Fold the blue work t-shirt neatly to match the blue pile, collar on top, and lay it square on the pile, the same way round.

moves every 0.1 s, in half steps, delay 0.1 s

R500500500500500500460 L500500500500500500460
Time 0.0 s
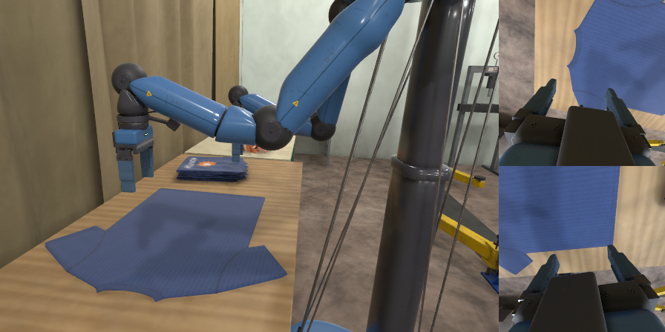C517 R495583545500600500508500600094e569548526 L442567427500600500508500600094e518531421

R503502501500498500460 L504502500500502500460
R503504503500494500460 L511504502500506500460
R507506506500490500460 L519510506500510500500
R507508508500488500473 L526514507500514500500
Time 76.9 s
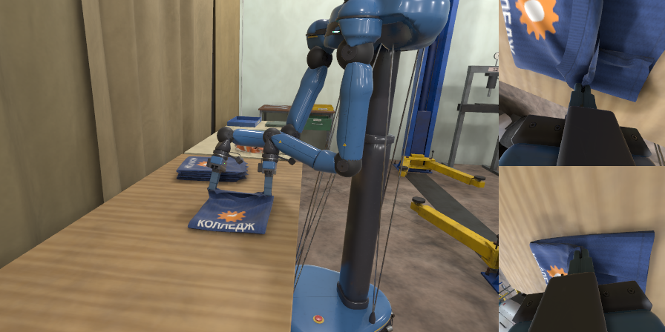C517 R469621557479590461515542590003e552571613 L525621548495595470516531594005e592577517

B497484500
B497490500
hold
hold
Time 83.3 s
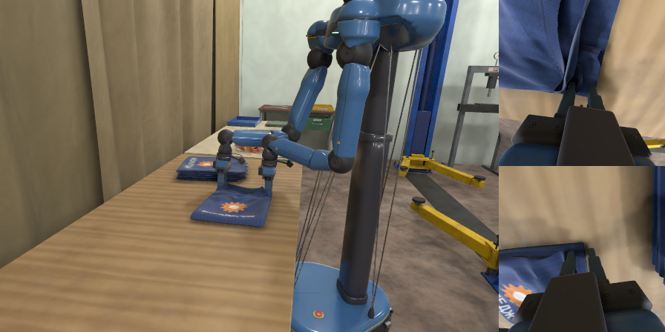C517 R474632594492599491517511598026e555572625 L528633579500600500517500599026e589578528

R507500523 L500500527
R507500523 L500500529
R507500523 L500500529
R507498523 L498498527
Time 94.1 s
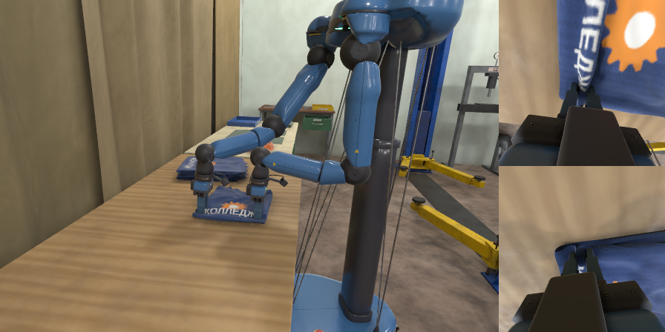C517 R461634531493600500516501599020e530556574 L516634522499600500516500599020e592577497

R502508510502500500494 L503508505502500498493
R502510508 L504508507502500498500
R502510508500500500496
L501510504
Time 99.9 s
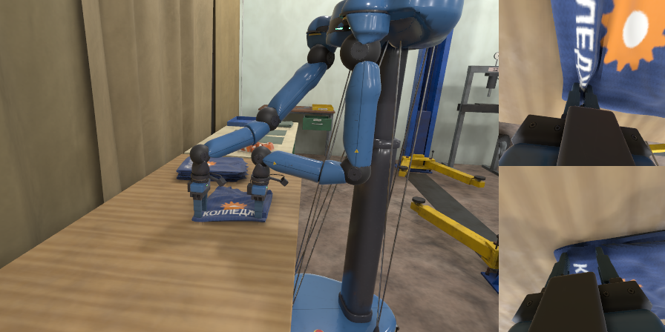C517 R461634528498600500516500599046e523548569 L516634523499600500516500599012e592577497

R504512507500500500497
R504512509
R502514510502500498495
hold
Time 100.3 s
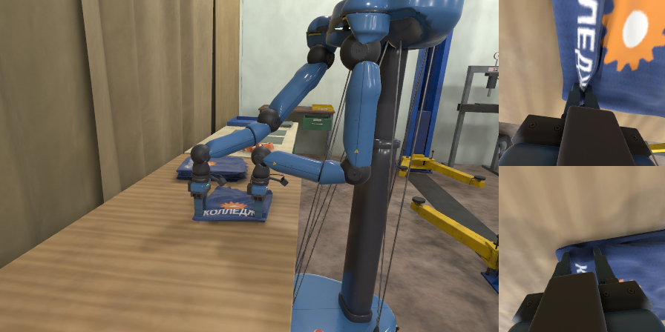C517 R461634528498600500516500599040e524550571 L516634523499600500516500599012e592577497

R504514507502500500495
R504512509
R502514510500500500495
R503514512
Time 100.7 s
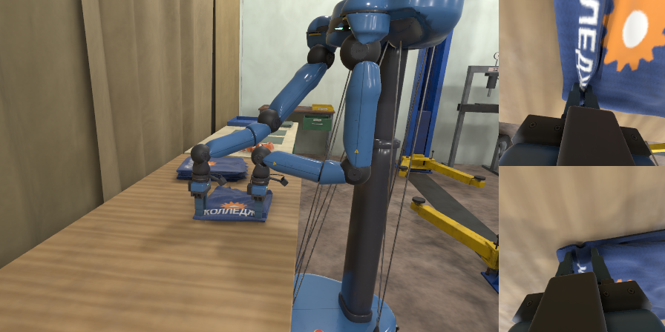C517 R461634529498600500516500599032e525550571 L516634523499600500516500599012e592577497

R504514509502502498495
R504514509
R502514510502500500495
R503514512
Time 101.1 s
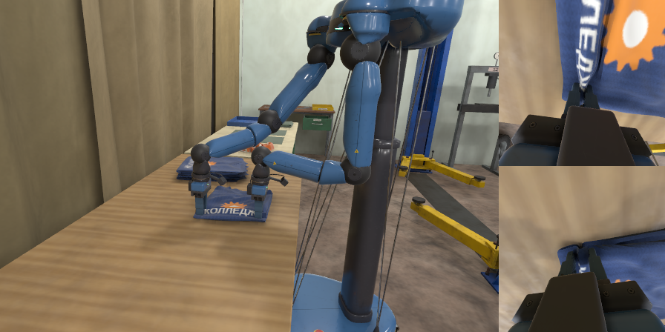C517 R461634530498600500517500599024e525551572 L516634523499600500516500599012e592577497

R505514511502500500494
R505514511
R504514509502500498494
R505514511
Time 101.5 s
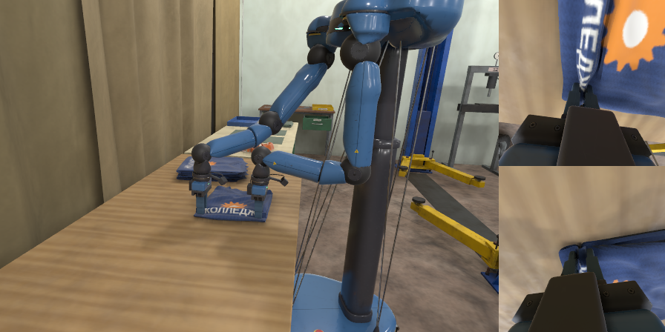C517 R461634531498600500517500599017e526553573 L516634523499600500516500599012e592577497

R505516511502500500493
R505516511
R505516511502500498495
R502514510
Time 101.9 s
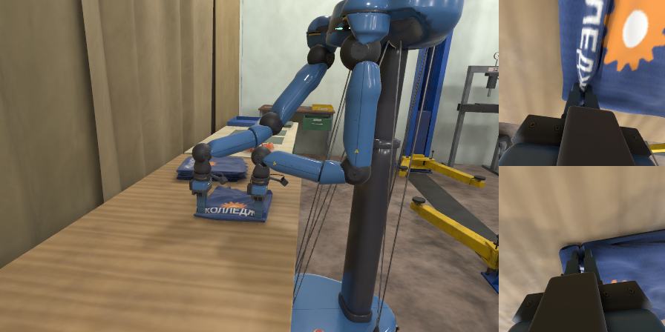C517 R461634532498600500516501599011e527553574 L516634523499600500516500599012e592577497

hold
hold
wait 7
R504512507
hold
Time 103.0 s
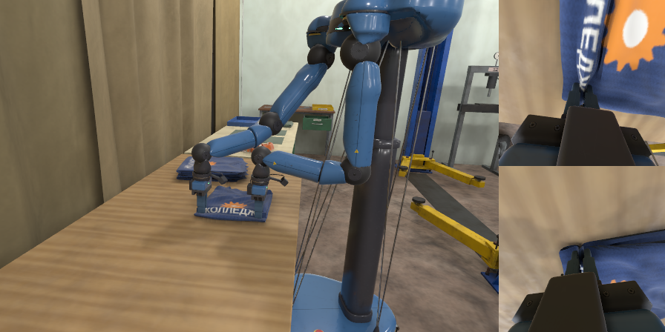C517 R461634532498600500517501599011e527553574 L516634523499600500516500599012e592577497

R501514506
hold
hold
hold
hold
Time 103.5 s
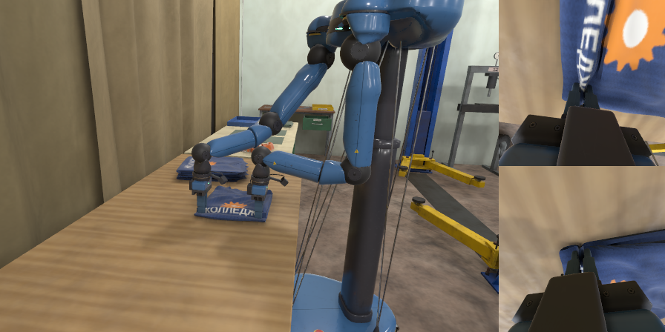C517 R462634532498600500517500599011e527553574 L516634523499600500516500599012e592577497

hold
hold
hold
hold
R503514505
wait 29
R503512505502500500495
hold
R501514506
hold
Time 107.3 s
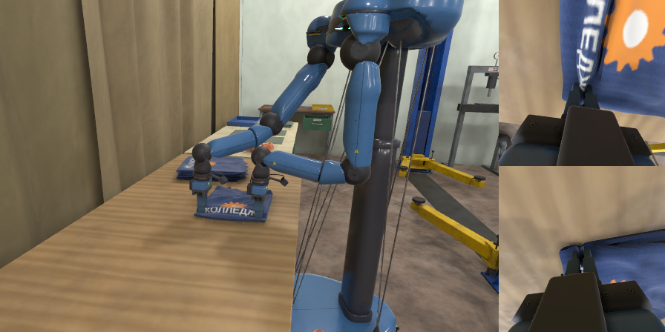C517 R462634532498600500516500599009e527554574 L516634523499600500516500599012e592577497

R503514505502500498495
R503514505502500498495
R501514506502500500495
hold
hold
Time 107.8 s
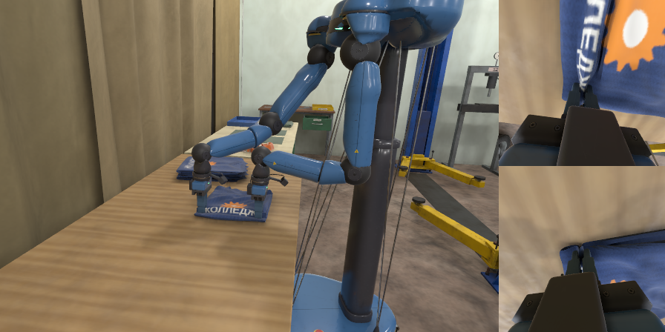C517 R461634532498600500516500599009e527553574 L516634523499600500516500599012e592577497

hold
hold
R504506507 L500504502
R504498509 L501496504
R503486512 L502484508
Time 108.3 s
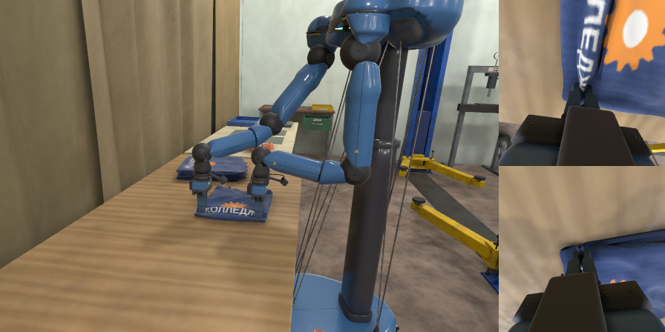C517 R462634532498600500516500599009e527554574 L516633523499600500516500599012e592577497

R503474514 L503472512500502498500
R503466512 L503466512
R502464510 L502466510
R502464510 L502466510
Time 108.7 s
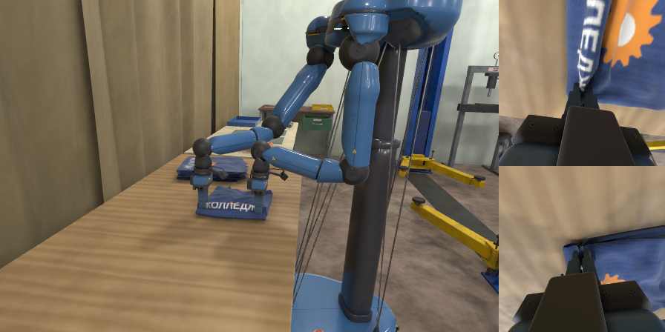C517 R462629535498600501517500599009e530557576 L516628525500600500517500599011e591577497

R502466510 L502466510502500498500
R500468510 L502466508
R500466510 L502466508
R502464510 L502466510
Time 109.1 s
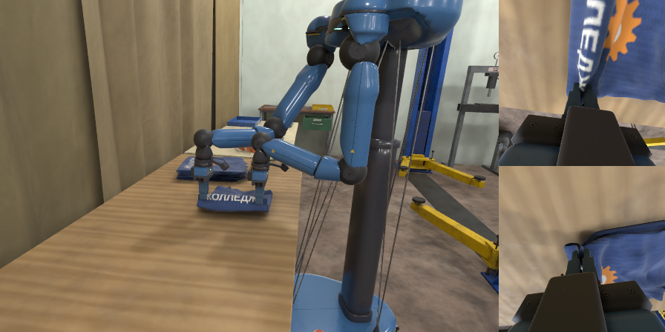C517 R463621537498600501516500599009e532559578 L517620527500600501517499599011e589577498

R502466508 L502466510
R501474506 L502474508500500498500
R501484506 L501484504
R501492504 L500492502
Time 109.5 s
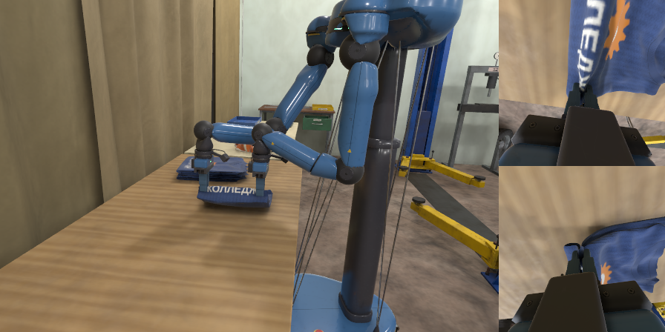C517 R463614539498600501516500599009e532560579 L517613529501600501517499599011e587578499

hold
hold
hold
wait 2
R500496500 L500496500
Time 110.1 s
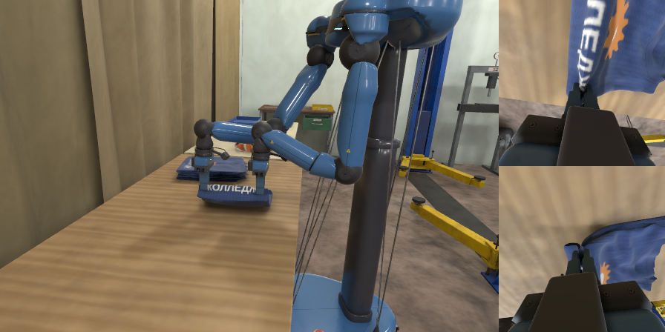C517 R463613539499600501516499599009e532560579 L517612530501600501517499599011e586578499

R500486500e498484498 L500486500e500486500
R500472500e498468498 L500472500e500470500
R500460500e498458498 L500460500e500460500
R502452500e498458500 L502452500e498458500
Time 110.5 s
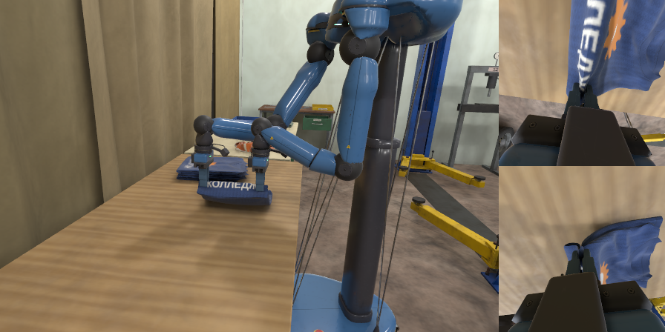C517 R463608539499600501516499599009e532556579 L517608530501600501517499599011e586574499

R500448500e498456498 L502448500e498458500
R500452500e498458498 L500452500e498458500
R500458500e498458500 L500458500e498460500
R500460500e500460500 L500460500e500460500
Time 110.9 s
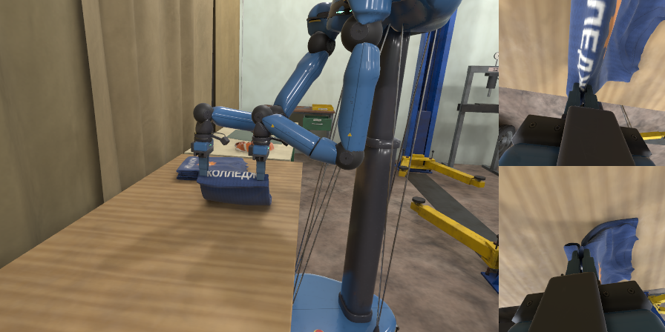C517 R463597539499600501516500599009e532547579 L517597530501600501517499599011e586565499

R500458500e498460500 L502460500e500460500
R502460500e498460500 L502460500e500460500
R502460500e500458500 L502460500e500460500
R500462500e500458500 L500460500e500458500
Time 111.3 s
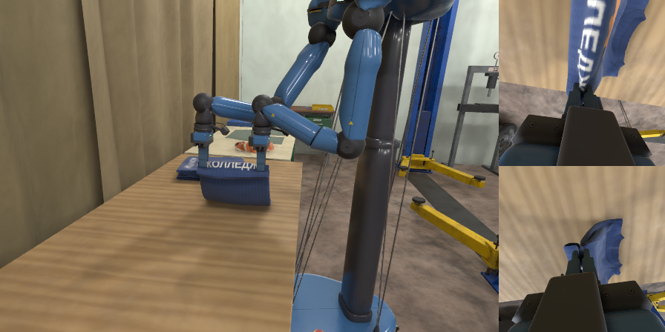C517 R463588539499600501516499599009e532538579 L517588530501600501517499599011e586556499

R500462500e498458500 L500462502e500458500
R500470502e500458500 L500470502e504458499
R500484502e500474500 L500484500e504474499
R500494500
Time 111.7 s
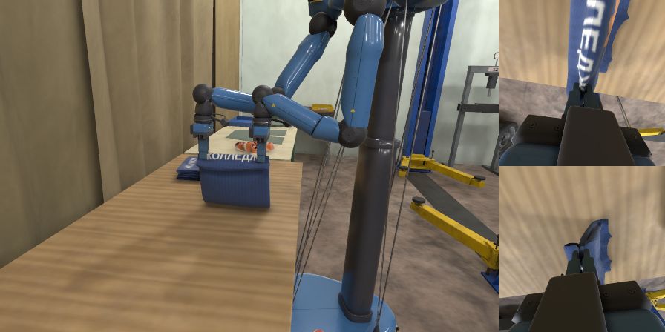C517 R463581539499600501516499599009e532529579 L517581530501600501517499599011e586547499

hold
hold
hold
hold
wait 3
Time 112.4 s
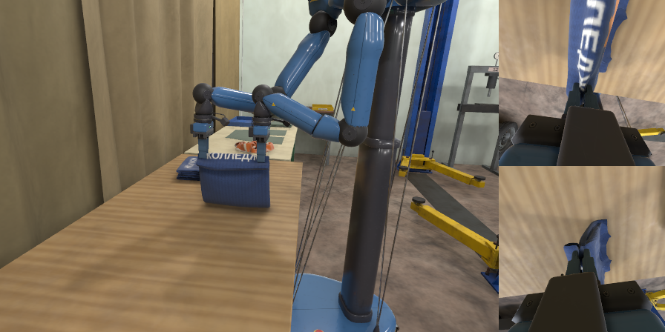C517 R463581539499600501516500599009e532528579 L517581530501600501517499599011e586546499

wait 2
R500494502498502500500 L502496502499502504500
R501488506 L503492503499502506500
R502484508497500503500 L503486505500502508500
R502482508497500503500 L502482508500500510500
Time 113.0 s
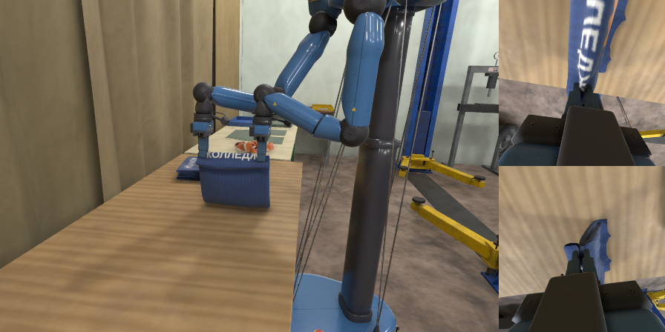C517 R463580540498600500517500598009e533528580 L517580530499600500518500598011e587546499

R502480510497500503500 L502480510502500510500
R503478512495500503500 L503478512502502510500
R502476516495502505500 L501474514503502512500
R502472518493502506500 L503472514503502514500
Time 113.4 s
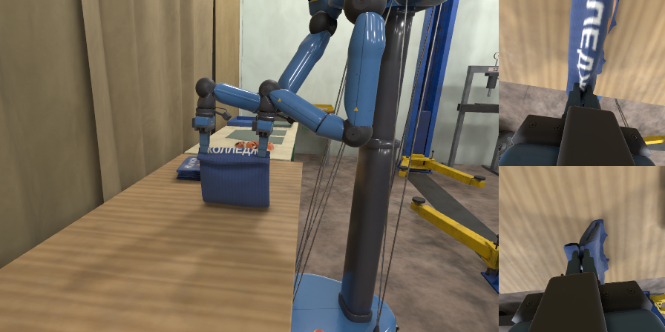C517 R463576542496600496517504598009e535530582 L518576532491600501518500598011e589546497

R504470520493502504500 L503472514502502516500
R504470520491504504500 L504470516502502516500
R505470521491504504500 L504470516503504514500
R505474523490504502500 L503472514503504514500
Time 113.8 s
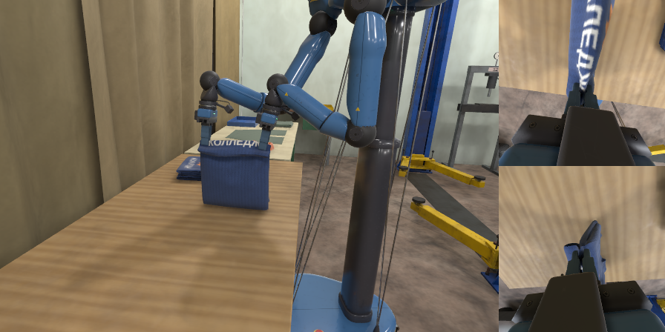C517 R464569546492599491519511598009e537533586 L518570535480598503519501598011e592545496

R506474525488508503500 L505474511503508514500
R507476531486512503500 L504474509503512514500
R510476535486516503500 L503476505501516512500
R512478536488518503500 L503478503501518512500
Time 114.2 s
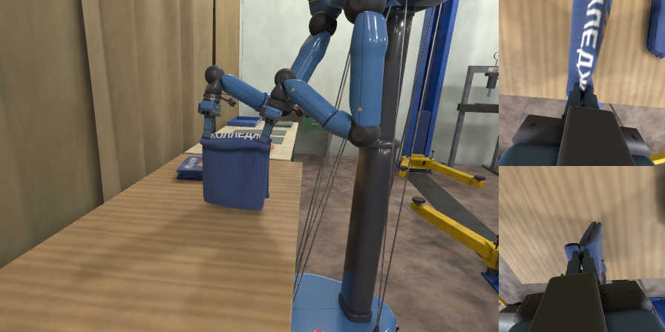C517 R465564552489598482524520595009e540536591 L519564538470595507525501597011e594545493

R512480536489520505500 L502480502500520510500
R514484534489520505500 L502482498498522509500
R516486533489522505500 L501486496495522505500
R517488531489522505500 L499488496495522503500
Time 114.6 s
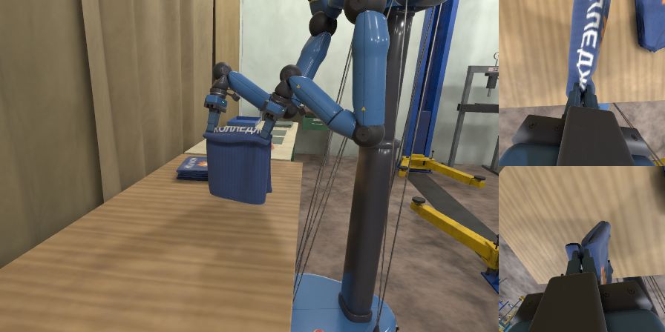C517 R468559560483595476537529588009e546539596 L519559538464593512539504592011e597545492

R519490531490522502500 L497488495490522502500
R520490532490524502500 L498490490488524503500
R524492532490526502500 L498490490486526503500
R526494531492526502500 L495492489484526504500
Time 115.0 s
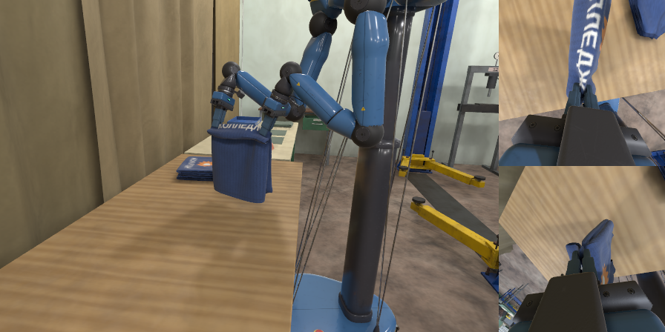C517 R472557567476593472551537578009e554542601 L519557537465593512555510583011e596545492

R527494529493526504500 L493494489482526504500
R526496525495526503500 L495496489483524506500
R528498522494524501500 L495498489483524506500
R530500522494524501500 L493498489483524506500
